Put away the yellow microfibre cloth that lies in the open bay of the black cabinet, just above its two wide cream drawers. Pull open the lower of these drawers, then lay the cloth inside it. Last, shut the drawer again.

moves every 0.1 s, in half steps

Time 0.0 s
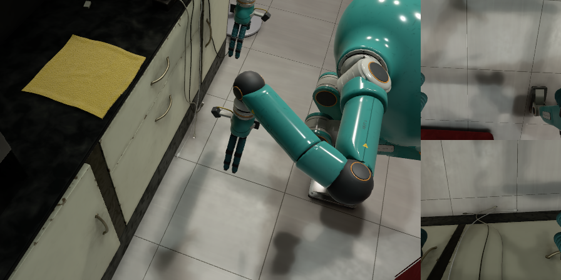C555 R533729518500600500465500406126t500425646i512574647m488574647e566679584 L528729410500600500536500593126t500575645i512426647m488426647e577681354

Lt500499500i500501500m500501500
L496508509507494504500t500491500i500509500m500509500
L490520524519486507500t500488500i500512500m500512500
L486528531526480511500t500489500i500511500m500511500
L482530534527478513500t500492500i500511500m500511500
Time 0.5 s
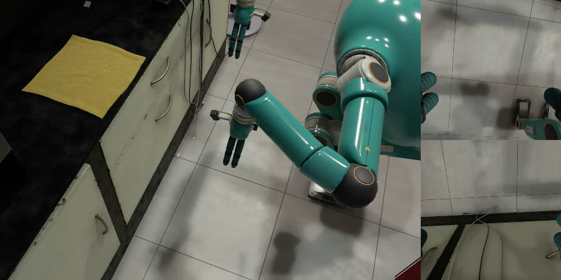C555 R533729518500600500465500406126t500425646i512574647m488574647e566679584 L525733415493599514526488596107t500563646i512439647m488439647e579683353

L483532536527478513500t500493500i500511500m500511500
L485532535528480513500t500494500i500511500m500511500
L485530535528480513500t500494500i500511500m500511500
L485530535528478513500t500494500i500511500m500511500
L485532535527478513500t500493500i500511500m500511500
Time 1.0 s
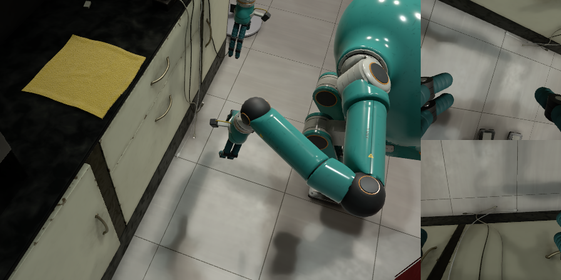C555 R533729518500600500465500406126t500425646i512574647m488574647e566679584 L521741425477591536509466593081t500553646i512455647m488455647e585689351

L485532535527478513500t500492500i500510500m500510500
L485532535529478515500t500491500i500505500m500505500
L485534535529478515500t500491500i500504500m500504500
L485532537527478513500t500491500
L485532537527478513500t500499499i500504499m500504499
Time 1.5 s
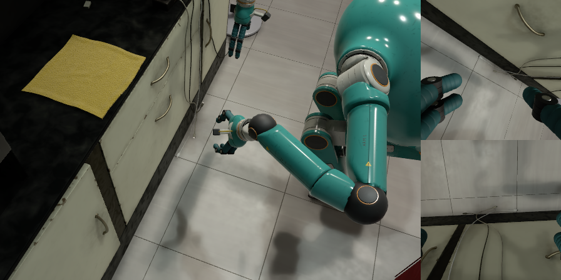C555 R533729518500600500465500406126t500425646i512574647m488574647e566679584 L516749436458576550496443582060t500540646i512463647m488463647e590697351

L485534535528478513500t500489498i500512498m500512498e519570507
L487534535528480513500t500497500i500502500m500502500e535616521
L485534537527480513500t500487498i500506499m500506499e547650541
L486534541527478513500t500502501i500494501m500494501e557662565
L486534541528478511500e566656588
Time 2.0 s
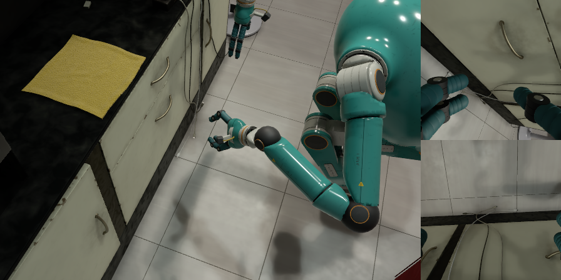C555 R533729518500600500465500406126t500425646i512574647m488574647e566679584 L511758446439555557490423563048t500533645i512468646m488468646e599729359

L488534541528480511500e571642607
L486534541526480511500t500502500e569624622
L486534541527478513500e570602632
L486534541528478513500e564576626
L486534541528478511500
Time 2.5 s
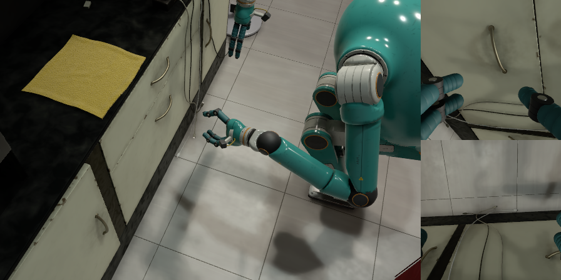C555 R533729518500600500465500406126t500425646i512574647m488574647e566679584 L507766457422532555489408538055t500537646i512464647m488464647e617760391

L486534541526478511500
L486534541527478513500
L486532541528478513500
L485532542528480513500
L485532542527480513500
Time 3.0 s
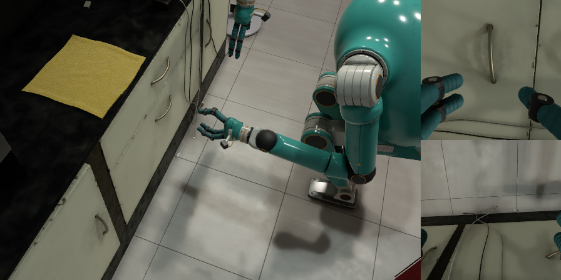C555 R533729518500600500465500406126t500425646i512574647m488574647e566679584 L502774467410509543496401512055t500537646i512464647m488464647e625767415

L485532542526478511500
L490522530519484509500
L495510514509492504500
hold
hold
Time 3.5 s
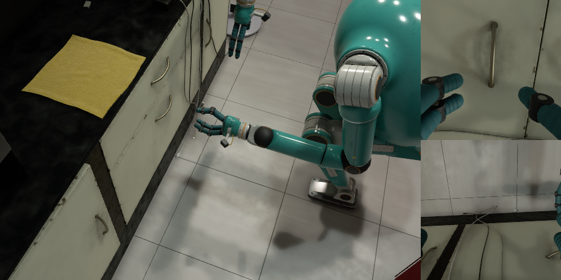C555 R533729518500600500465500406126t500425646i512574647m488574647e566679584 L500778472406500534500400500056t500537646i512464647m488464647e624768425

L494500500t500499500i500501500m500501500
L461498511t500495500i500505500m500505500
L429496522
L418494525t500495500i500505500m500505500
L422494524t500495500i500505500m500505500
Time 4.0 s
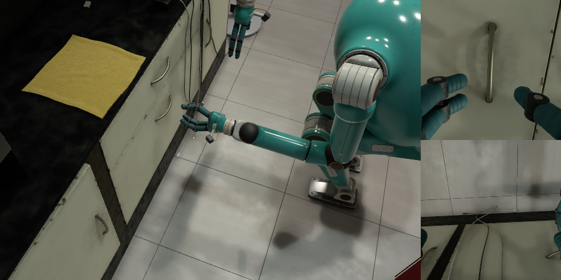C555 R533729518500600500465500406126t500425646i512574647m488574647e566679584 L485777476406500535500400500046t500532646i512469647m488469647e612771430

L431496521t500495500i500505500m500505500
L443498518t500495500i500505500m500505500
L456498512t500495500i500505500m500505500
L469498509t500495500i500505500m500505500
L483500505500502500500t500495500i500505500m500505500
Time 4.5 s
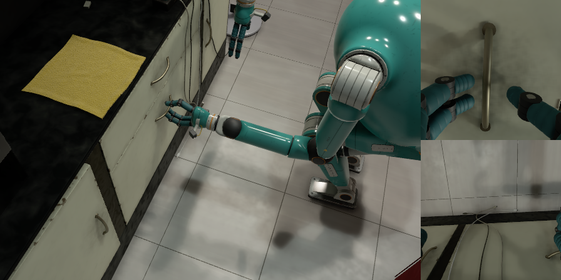C555 R533729518500600500465500406126t500425646i512574647m488574647e566679584 L473776480406500535500400500031t500524646i512476647m488476647e599772436

Lt500495500i500505500m500505500
L500500500t500495500i500505500m500505500
Lt500495500i500505500m500505500
Lt500495500i500506500m500506500
Lt500495500i500506500m500506500
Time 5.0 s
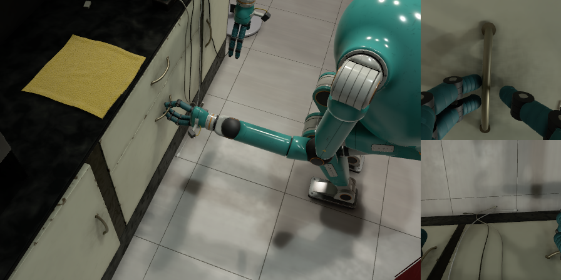C555 R533729518500600500465500406126t500425646i512574647m488574647e566679584 L473776480406500535500400500016t500517646i512484647m488484647e598772435

Lt500495500i500506500m500506500
Lt500495500i500503500m500506500
Lt500495500i500500499m500501500
Lt500495500m500500499
Lt500495500
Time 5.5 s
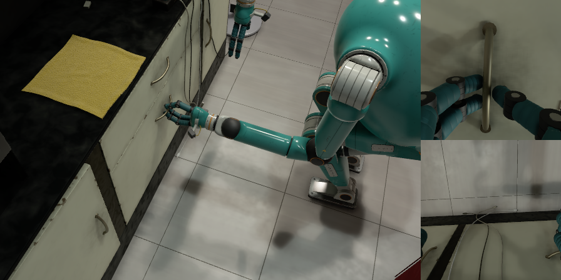C555 R533729518500600500465500406126t500425646i512574647m488574647e566679584 L473776480406500535500400500007t500509646i512485647m488486647e598772435

Lt500499500i500502500m500503499
Lt500493496i500508498m500509497
Lt500484490i500516494m500518493
Lt500475483i500523489m500525488
Lt500475483i500523488m500525487
Lt500477485i500523489
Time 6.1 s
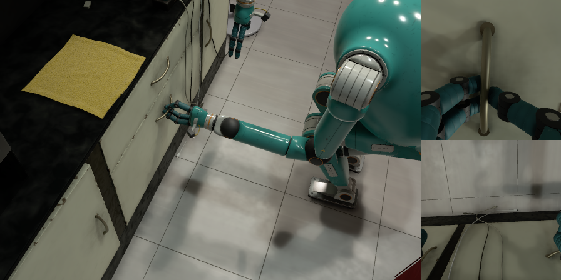C555 R533729518500600500465500406126t500425646i512574647m488574647e566679584 L472776480406499535501400500000t500501642i512491645m488492645e597772435

L513502496t500479486m500521489
L523502492
L536502488
L549502482
L561502479499500498500
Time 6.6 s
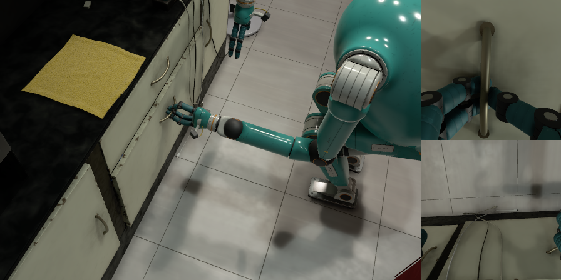C555 R533729518500600500465500406126t500425646i512574647m488574647e566679584 L476776479406499535501400500000t500501642i512492645m488494645e601772434

L568502475
L574500473
L581500471
L587500468
L588500467500500500500
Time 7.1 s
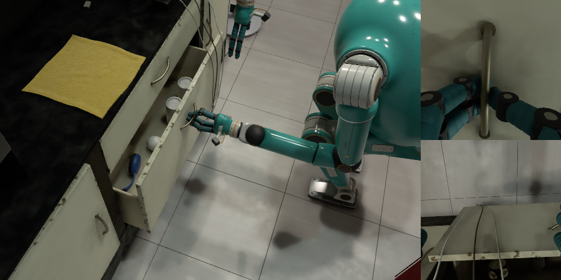C555 R533729518500600500465500406126t500425646i512574647m488574647e566679584 L495776472406500535500400500000t500501642i512493644m488494645e620770426

L588500467
L583500471
L574500473
L564500478
L553500481
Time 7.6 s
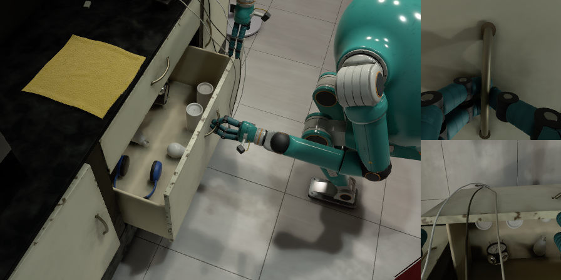C555 R533729518500600500465500406126t500425646i512574647m488574647e566679584 L514776464406501535500400501000t500501642i512493644m488495644e636762414

L542500486
L530498490
L517498495
hold
hold
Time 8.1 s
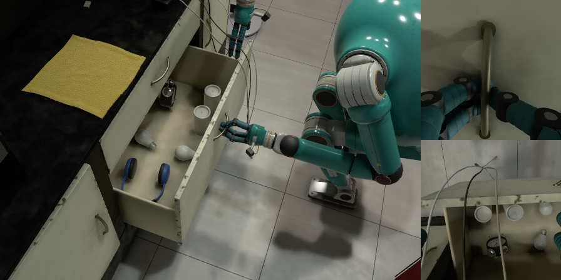C555 R533729518500600500465500406126t500425646i512574647m488574647e566679584 L521776462406501535499400500000t500501642i512493644m488495644e641758410

hold
L502498501500498500500
hold
Lt500488493i500510495m500511495
Lt500499500i500501500m500501500
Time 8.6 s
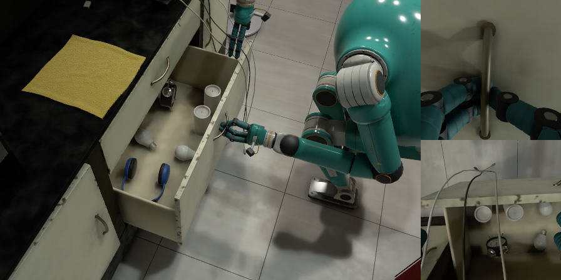C555 R533729518500600500465500406126t500425646i512574647m488574647e566679584 L521776462406501534499400501000t500501642i512493644m488495644e641758411

L501500502t500501500i500499500m500499500
Lt500503500i500498500m500497500
Lt500503500i500496500m500496500
Lt500510501i500492501m500492501
L500500500t500521502i500479502m500480502
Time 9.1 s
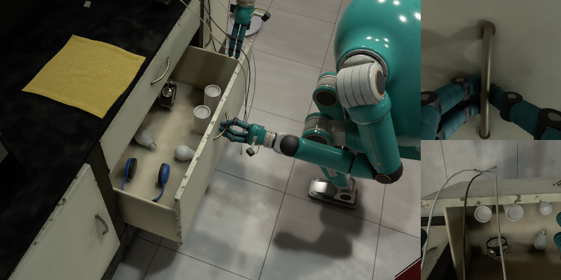C555 R533729518500600500465500406126t500425646i512574647m488574647e566679584 L521776462406500534500400500000t500506642i512490644m488491644e641759411

Lt500530502i500470501m500471501
L509498495t500531501i500470500m500470500
L528496490t500526500i500476499m500476499
L544486479499506502500t500507501i500498501m500497501
L546464471497516505500t500495501i500509501m500507501
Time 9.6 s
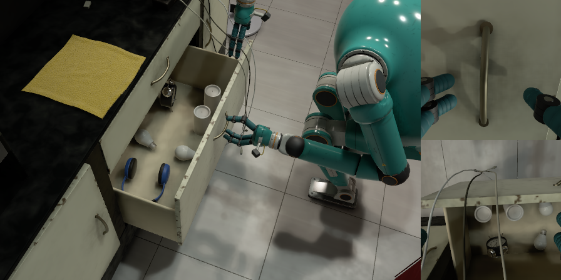C555 R533729518500600500465500406126t500425646i512574647m488574647e566679584 L526775460407500536500400501068t500542644i512456645m488457645e645755406

L531442471495524505500t500491501m500510501
L508428477492530508500i500507500
L488424480492534508500
L483422482492536508500i500502500m500502500
L481420484492536510500e385410370
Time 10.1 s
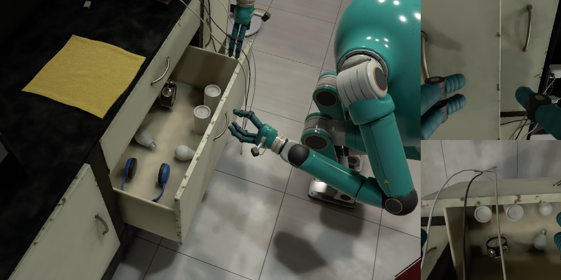C555 R533729518500600500465500406126t500425646i512574647m488574647e566679584 L529756455420498560508401506049t500534645i512467646m488467646e632740374

L481420484491536511500e372386382
L470422488486530510500e383390414
L447430496480516512500e411432456
L432446502475502513500e456504498
L433466506477494513500e509596547
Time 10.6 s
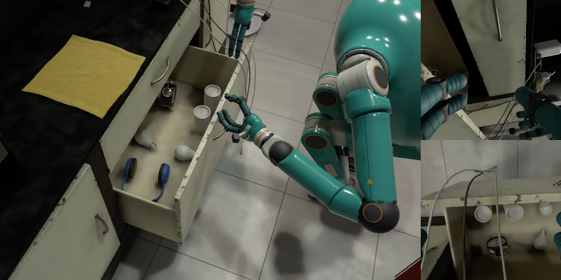C555 R533729518500600500465500406126t500425646i512574647m488574647e566679584 L518737454435502576519404520048t500533645i512468646m488468646e606721355

L440480508480490510500e531654591
L434484510478484510500e505652609
L426486510472480510500e462616602
L418484510470480510500e430584586
L416482511470480512500e416558573
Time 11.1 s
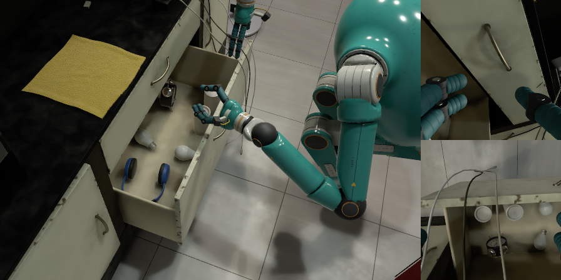C555 R533729518500600500465500406126t500425646i512574647m488574647e566679584 L499732456424511565525414544048t500533645i512468646m488468646e601753380

L424474511468484511500
L438462509465488510500
L455446502464494506500
L471434500463498502500
L481426499463502502500
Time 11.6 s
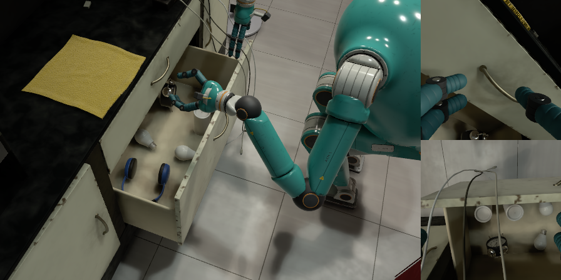C555 R533729518500600500465500406126t500425646i512574647m488574647e566679584 L484721457418524552526435571048t500533645i512468646m488468646e574752385

L485426500463504502500e401412463
L487426497463504500500
L485426498463504500500
L485426500463506500500
L485426500461506501500
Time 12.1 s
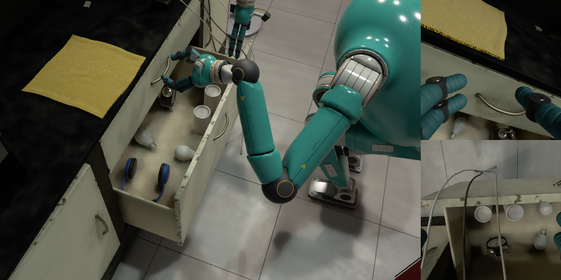C555 R533729518500600500465500406126t500425646i512574647m488574647e566679584 L480702457420540544530463588048t500533645i512468646m488468646e550726378

L486426502461504501500
L485426500463504500500e456370498
L487428499465504501500e469374502
L487432499467504501500
L489452499475504501500
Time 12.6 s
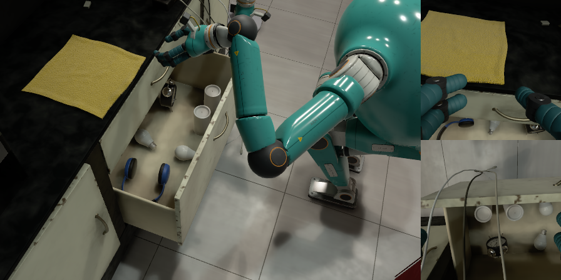C555 R533729518500600500465500406126t500425646i512574647m488574647e566679584 L477683457421553531533496594048t500533645i512468646m488468646e538693378

L496478499
hold
L501500502500500500500
hold
hold
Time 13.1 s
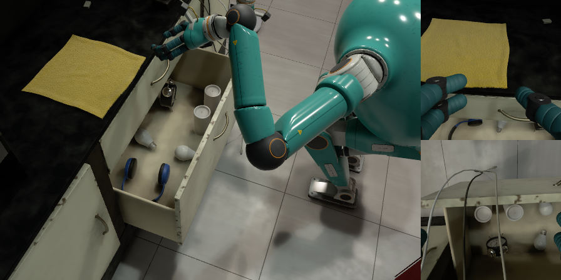C555 R533729518500600500465500406126t500425646i512574647m488574647e566679584 L476680457421554529534500594048t500533645i512468646m488468646e537689379

L498502499
L481508493496500495500
L463516487492500488500
L448524485489498484500
L439528482486498481500
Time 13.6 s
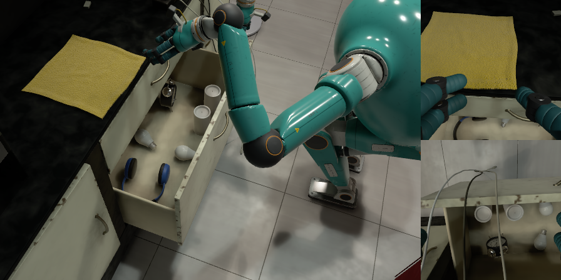C555 R533729518500600500465500406126t500425646i512574647m488574647e566679584 L469684454425561525534502594048t500533645i512468646m488468646e535689381

L431530477484500480500
L427532475483500478500
L427534477483498478500
L430536480484498480500
L441536483487498485500
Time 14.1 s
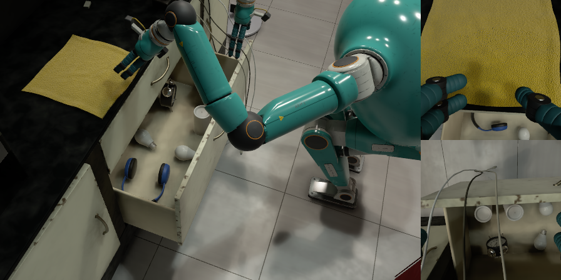C555 R533729518500600500465500406126t500425646i512574647m488574647e566679584 L450693448439578515534509593048t500533645i512468646m488468646e526690394

L455534488490498488500
L472532495
L484530502498500499500
L492518502
hold
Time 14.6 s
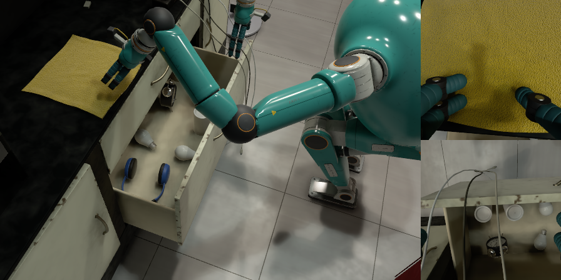C555 R533729518500600500465500406126t500425646i512574647m488574647e566679584 L443701447444582511535511593048t500533645i512468646m488468646e524692399

hold
hold
L499502498
L499506498
L500508500
L500510500
